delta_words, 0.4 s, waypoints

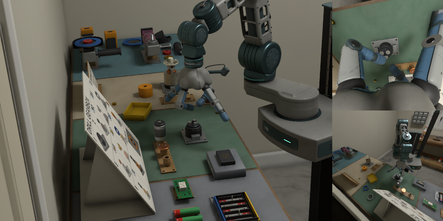R 50 744 1614, -1 100 0, -71 0 -71, 18, tips 0 -18 128, 124 0 138, 0 19 128, -123 0 139. Base. Camera 838, -2 41 91, 100 6 0

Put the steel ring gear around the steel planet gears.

R up 8 tipaway 0 open 1t500500500i500500500m500500500r500500499
